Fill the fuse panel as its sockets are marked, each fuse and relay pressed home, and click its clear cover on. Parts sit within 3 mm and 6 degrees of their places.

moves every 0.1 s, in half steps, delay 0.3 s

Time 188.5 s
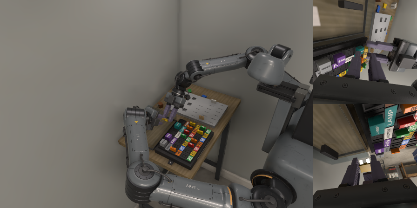C540 R505711470458576451576500435029e612646499 L499703463550564558542423549022e486652346

L511514513
L504508505
hold
hold
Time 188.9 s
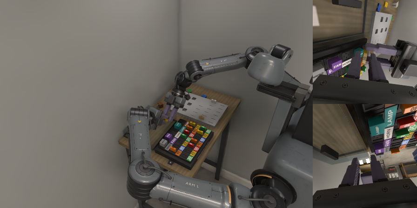C540 R505711470458576451576500435029e612646499 L503707467550564558542423549022e486655350

L500498500500500500478
hold
hold
hold
hold
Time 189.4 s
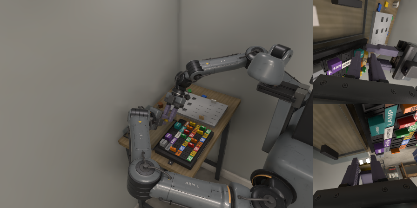C540 R505711470458576451576500435029e612646499 L503708468550564558542423549022e486655351

hold
hold
hold
R500500500500500500511
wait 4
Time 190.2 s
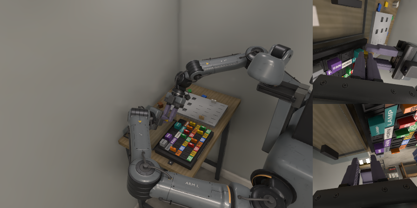C540 R505711470458576451576500435029e612646499 L503708468550564558542423549008e486655351

hold
R503496503 L497498497
R506488506 L493492492
R515482518502500499500 L492486482497500503500
R526480534505500496500e522474501 L495484472490500508500
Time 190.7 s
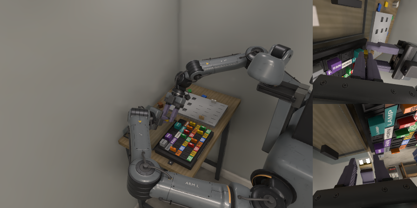C540 R505711470458576451576500435040e612646499 L503708468550564558542423549008e486655351

R544490555509500491500e523468499 L511496465474498517500
R559510577516500484500e527466498 L537516460457496529500
R575528597521502480500e522468495 L557530456444494540500
R582534608524502477500e516468492 L565536453439492545500
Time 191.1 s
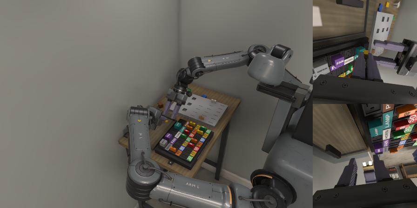C540 R509708474459578452576500435040e616643499 L502705464548568556544426551008e486652348

R585534609526502477500e511480496 L559534455442492547500
R585534609528502476500e504496501 L549532458451492542500
R585536611528502476500e502512506 L534532470464494531500
R585538611528502476500e497512505 L518536485480498515500
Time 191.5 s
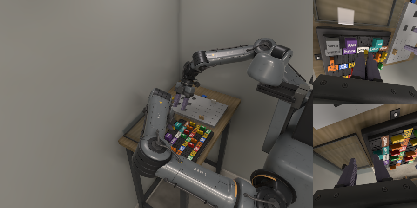C540 R524712494470589465575499434040e621636498 L513711454524593527556464575008e495636360

R585536611528502476500 L507530496493498504500
R585534611530502475500 L501520497
R581534606528502476500e492514503 L499510498500500500500
R575530597524502477500e493522504 L500504500
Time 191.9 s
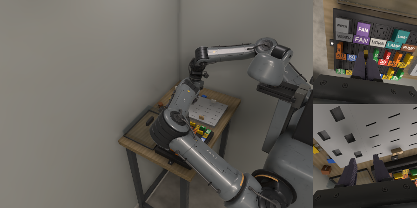C540 R543720518486598484574500432040e622637499 L520718448501600501557499582008e507629376

R557522576520502483500e492514503
R534514546513500489500
R515508520
hold
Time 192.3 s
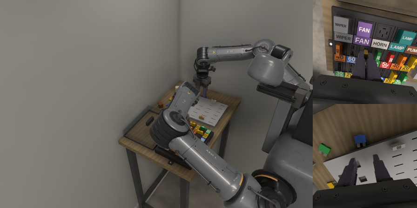C540 R561727541503600503573500431040e621640500 L520721447500600500556500583008e507631377

R500502500502500499500
hold
R498500501
hold
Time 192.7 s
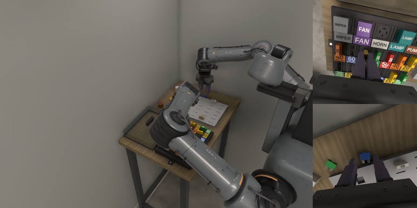C540 R566728547507599509573501431040e620640500 L520721447500600500556500583008e507631377

hold
R500504500 L500502500
R500510500 L500504500
R501522502 L500504500
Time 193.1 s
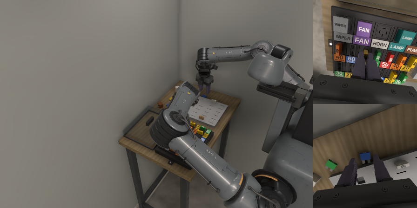C540 R566729548508599510573501431040e620640500 L520721447500600500556500583008e507631377

R501530504 L500506500
R503534503e501528510 L500510500
R503532503e504530511 L502514499
R503524503e500518506 L500514500
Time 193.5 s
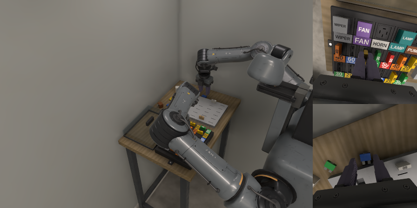C540 R566731548508599510573501431040e620642501 L520721447500600500556500583008e507631377

R501514502 L500512500
hold
hold
R500500500500500500485
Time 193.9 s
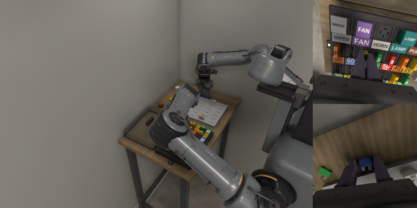C540 R567738549508599510573501431040e620647502 L521724447500600500557500582008e506632377

hold
hold
hold
hold
hold
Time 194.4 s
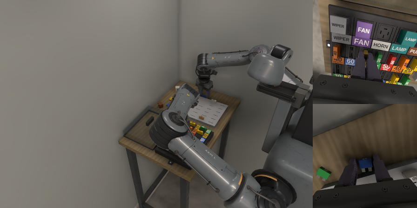C540 R567739548508599510573501431040e620647502 L521724447500600500557500582008e506632377

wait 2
R500482500 L500512500
R500464500 L500518500
R496450495 L500524500
R490444482 L500528500
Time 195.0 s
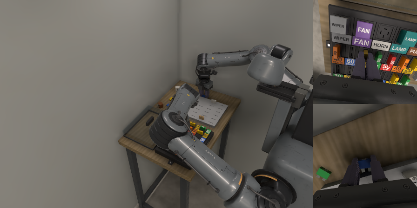C540 R567739548508599510573501431028e620647502 L521724447500600500557500582008e506632377

R472464454 L500526500
R456492430
R448508418 L500520500
R448510418e470496485 L500514500e503498501
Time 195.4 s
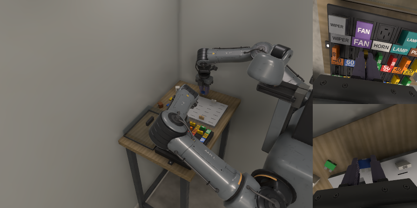C540 R565728547507599510573501431028e621642501 L520725447501600500557500583008e506633378

R460516435e473498488 L500506500e504494499
R473520458 L500500500
R487522479 L500498500
R496522495
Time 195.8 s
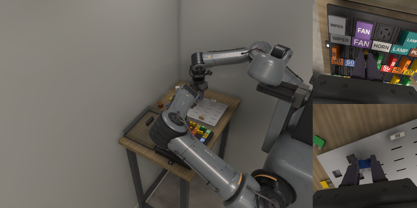C540 R554729530508599510573501431028e616641498 L520725447501600499556500583008e506633378

R500516500
hold
hold
R501502502
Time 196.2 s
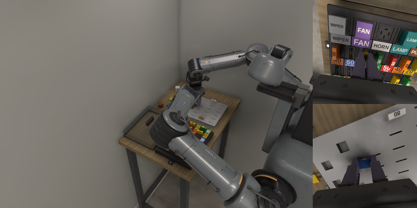C540 R550733524508599510573501431028e613643498 L521725447500600500557500582008e506632378

hold
hold
R500500500500500500511 L500498500500500500511
hold
hold
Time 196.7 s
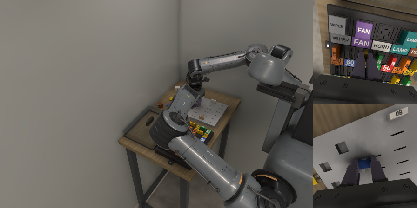C540 R550734525508599510573501431028e613643498 L521725447500600500557500583008e506632378

hold
R500498500
R499490498 L500492500
R499480496 L500480500
R496468495499502503500 L497466503504504494500
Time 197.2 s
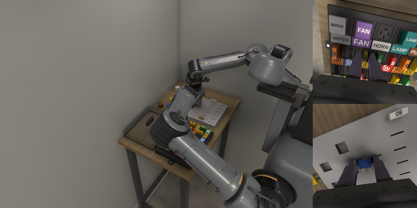C540 R550734525508599510573501431039e613643498 L521725447500600500557500582019e506632377

R493462492495502504503 L493460504510510484503
R488468489492500507500 L487464506520518466500
R487478487490500508500 L480470511532526451500
R491488486492500507500 L477472512542530442500
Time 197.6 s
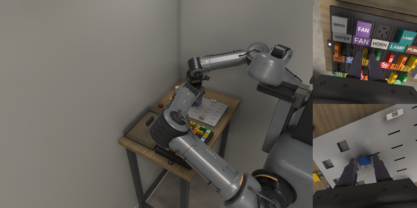C540 R550730524507599509572501431039e613641498 L520720448502600501557498582019e506630376

R492494490494500506500 L475470515549532437500
R496498495 L473468513554530440500
R499500498498500501500 L470468512555524444500
L473472509546518455500
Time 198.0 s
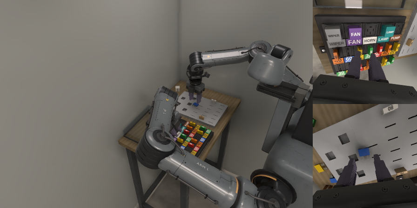C540 R548725522503600503572501431042e616640498 L517714450531594516564467569022e494638360

R500500500 L480480504536512469500
L491488503520506483500
L496498501506500492500
L501498502501500497500
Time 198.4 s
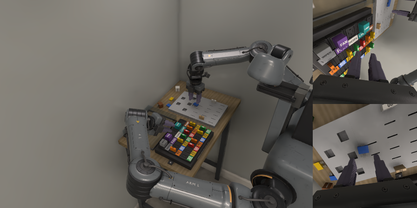C540 R547724521500600501572501431042e616640498 L510706452573557538548418531022e486654349

hold
hold
hold
R500504500
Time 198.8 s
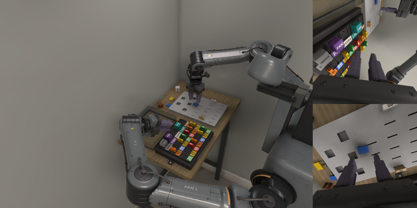C540 R547724521500600501572501431042e616640498 L509704453579547540542412522022e485659348

R500510500
R500522500
R500532500
R501534502
R500532500
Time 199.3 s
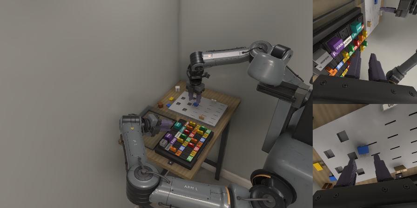C540 R547725521500600501572500431042e616640498 L509704453579547540542412522022e485659348

R500524500
R500514500
hold
hold
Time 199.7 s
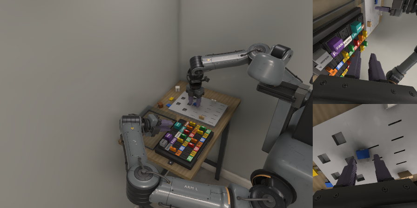C540 R547731521501600501572500431042e616644500 L509704453579547540542412522022e485659348

R500500500500500500482
hold
hold
hold
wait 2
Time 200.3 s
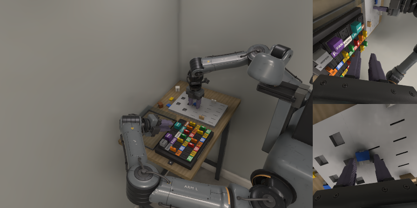C540 R547734521500600501572500431042e616645500 L509704453579547540542412522022e485659348

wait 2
R500490500
R499478498
R496466493499490503500e506476494
R492462482497474505500e508470493
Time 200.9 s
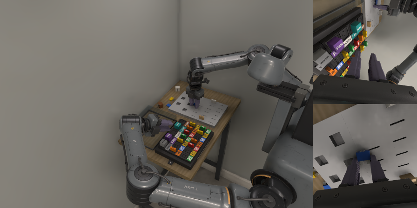C540 R547734521500600501572500431028e616645500 L509704453579547540542412522022e485659348

R482466460496446508500
R473474437496420514500
R466480423497404518500
R465480419501396521500e515474495
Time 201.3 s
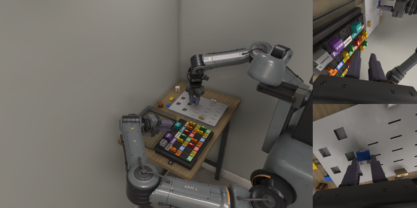C540 R546727519498600500578501438028e617641499 L509704453579547540542412522022e485659348

R462478416504394524500e513474494
R462478416508394525500e510478492
R462480418511396528500e508480491
R463480415514396529500
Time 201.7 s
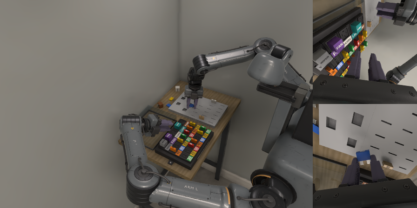C540 R539722503488599495599512503028e620635498 L509704453579547540542412522022e485659348

R464478417516396530500
R462478418521398533500
R462478418524400534500e495478485
R465478419527402535500e490476482
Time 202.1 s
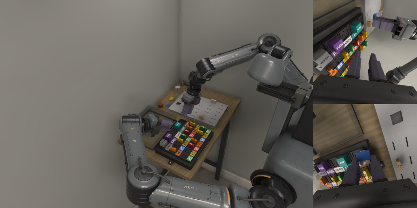C540 R531718484475596488562526574028e622630496 L509704453579547540542412522022e485659348

R470482430525416532500e491482484
R476486447521436527500e492488488
R485490469512462517500
R494496487504484507500
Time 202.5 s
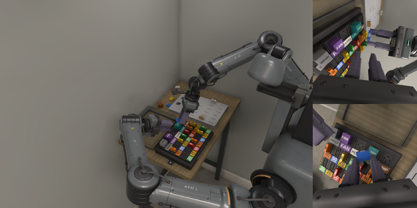C540 R523713466463591481486515598028e620626493 L509704453579547540542412522022e485659348

R499500496
hold
R500500500500500500500
hold
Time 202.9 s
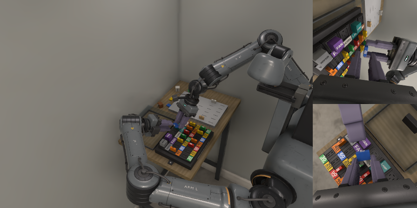C540 R519711458458588478454500589028e619624491 L509704453579547540542412522022e485659348

L501500502
L508504504
L515508506
L523512511
L530516515
L526514515
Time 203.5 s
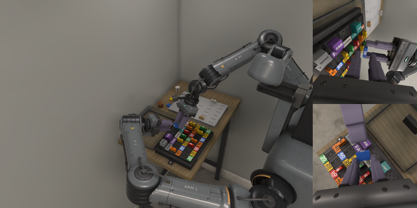C540 R519711458458588478454500589028e619624491 L510705453579547540542412522022e485659348

L516510510
L508506504
hold
hold
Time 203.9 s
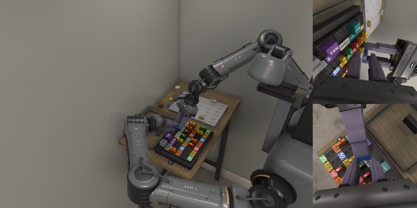C540 R519711458458588478454500589028e619624491 L515707456579547540542412522022e485662350

L499500498500500500478
hold
hold
hold
hold
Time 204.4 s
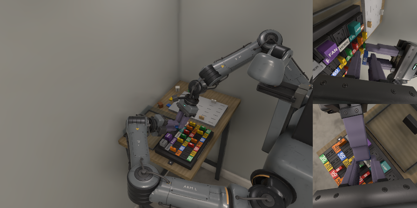C540 R519711458458588478454500589028e619624491 L516708456579547540542412522022e485662350

hold
hold
hold
B500496505
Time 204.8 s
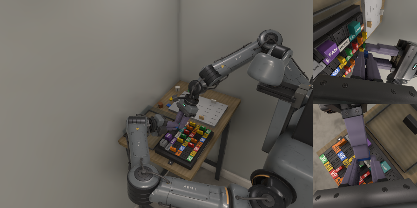C540 R519711458458588478454500589028e619624491 L516708456579547540542412522008e485662350

B500484519
B501468537
L504500505 B502456550
B502452555
B502456551
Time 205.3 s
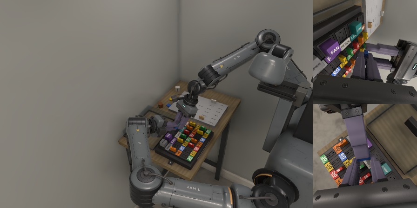C540 R518711457458588477452500588028e618624493 L516708455578547542541412523008e488662349

B502467538
B501484519
hold
hold
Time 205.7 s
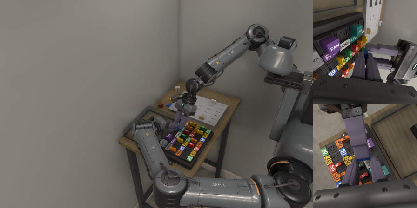C540 R519711458463588471439500579028e610624508 L516708455570547554537412529008e505662345

hold
hold
hold
hold
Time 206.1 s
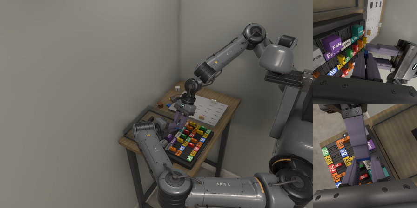C540 R518711457463588469436500577028e608624511 L515708455568547556536412530008e508662345

R500500500500500500511
R500500500
hold
hold
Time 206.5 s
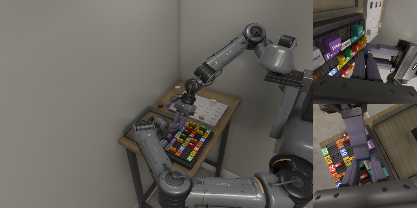C540 R518711457463588469436500577028e608624510 L516708455568547556536412530008e508662345

hold
hold
hold
R503494503 L497496497
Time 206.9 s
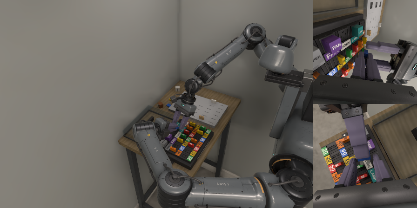C540 R518711457463588469436500577039e608624510 L516708455568547556536412530008e508662345

R506486506 L491492491
R509476514497506497500 L482490483495500504500
R512472523496518493500 L477490476488498508500
R509482539488540483500 L488498477473496521500
R502502552480566473500 L505516477457492535500
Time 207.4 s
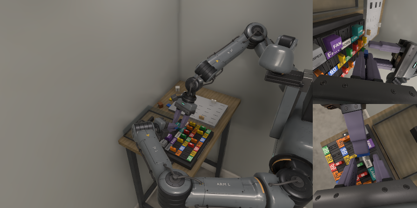C540 R519709458463588469436500577039e609623511 L515708454568547556536412530008e508661344

R498516564476586466500 L513524477444488546500
R498522570473596465500e496522514 L515528474437484552500
R499522572474600466500 L512524473441482557500
R499522572476604466500 L511522471443482557500
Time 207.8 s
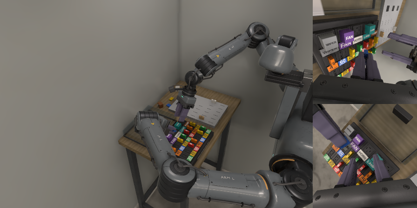C540 R520706466466590472463515592039e613624514 L512708449557567547548426548008e510650345

R498522570479604467500 L511524475454484547500
R496520571479604469500 L508526485470490535500
R496520571480606473500e489522504 L504528492482494521500
R498522570483606474500e488520502 L503530497
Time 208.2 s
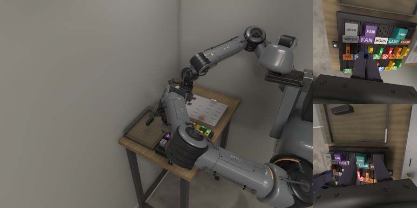C540 R520711483472594479551533579039e612630517 L515714442513599511559483579008e518631359

R498522570484606476500e484524501 L502522499
R496522571486608477500 L500512500
R496522571489608478500
R496520571489608480500
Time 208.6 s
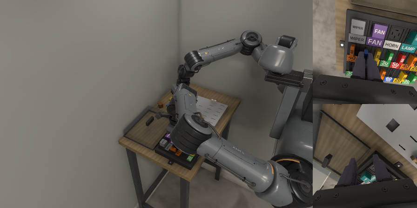C540 R519716499477596485596524511039e609636519 L516720440500600500557500582008e522629369

R498520570491608484500
R498522570493608485500e475520489
R499522572493610485500e468508479
R496520571496610489500e465514478
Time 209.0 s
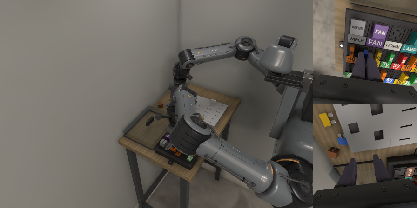C540 R519721515484598492575507434039e605642518 L516721440500600500557500582008e521630369

R496520571499608490500e464518474
R497520568499606492500
R497514556501588496500
R498512539501562497500
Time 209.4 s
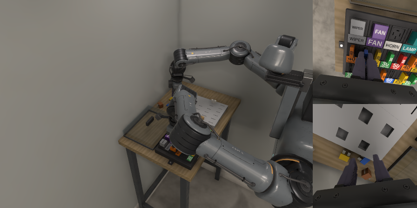C540 R518726531490599499501499400039e598646515 L516721440500600500557500582008e521630369

R499506523502536499500e485510486
Re496494495
R501500502500502500500
hold
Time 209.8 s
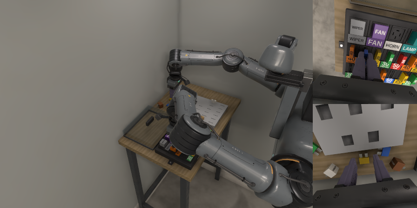C540 R518728541494600503447500415039e589653509 L516721440500600500557500582008e521630369

hold
R498504501 L500502500
R499510503 L500504500
R499522503 L502506499
R499532503 L502506499
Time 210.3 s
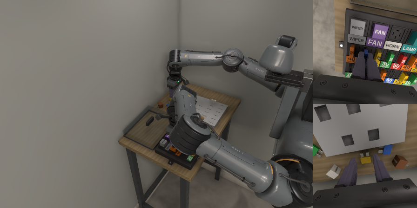C540 R518729542494600504442500418039e589652508 L516721440500600500557500582008e521630369

R498534501 L500510500
R496532501 L500514500
R498524501 L500514500
R500514500 L500512500
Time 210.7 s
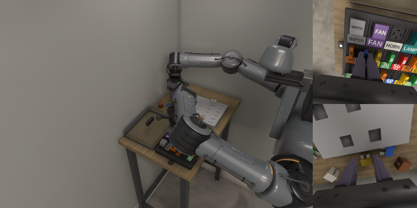C540 R518733543494600504442500418039e588655508 L516722440500600500557500582008e521630369

hold
R500502500
hold
hold
